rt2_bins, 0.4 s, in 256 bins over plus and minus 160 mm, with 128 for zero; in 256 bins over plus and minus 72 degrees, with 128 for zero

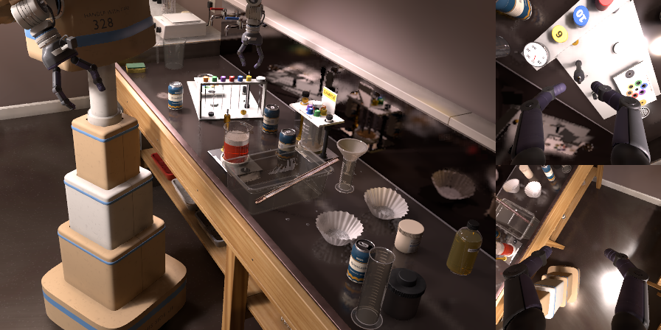R 415 -418 487, 54 17 -82, 3 -98 -18, 84, tips 0 -51 146, 0 50 146. L 192 690 226, 0 -1 -100, -97 -26 0, 40, tips 0 28 146, 0 -28 147. Base. Camera 1450 -1269 1059, -46 73 -50, 82 56 7

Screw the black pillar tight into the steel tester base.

0 128 128 128 128 128 128 84 128 128 128 128 128 128 127 130 116 128 128 131 175 128 128 128 128 128 128 128 128 128
